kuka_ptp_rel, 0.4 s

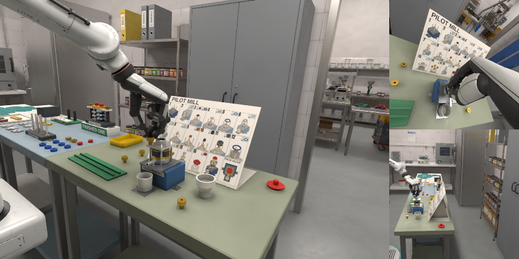R joints 16 -18 133 -15 32 4, 501 -110 176, 2 2 -100, 92 -39 1, 4, tips 23 56 174, 33 75 176, 12 87 180, -14 60 82, -31 58 74. Torso joints 514. Base. Camera 2 -631 371, 80 54 -25, 57 -82 5

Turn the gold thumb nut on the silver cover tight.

PTP_REL {A1 -8.00, A2 2.03, A3 -1.83, A4 -26.02, A5 12.27, A6 37.57}
GRIP(0.5)
SET_thumb({thumb_x -0.6, thumb_y 1.4, thumb_z -0.3})
SET_index({index_x -1.0, index_y -1.8, index_z -0.9})
SET_middle({middle_x 0.1, middle_y -0.3, middle_z -0.6})
SET_ring({ring_x -0.7, ring_y 0.4, ring_z -2.3})
SET_base({forward 0.1, left -0.5, turn_left -0.10})
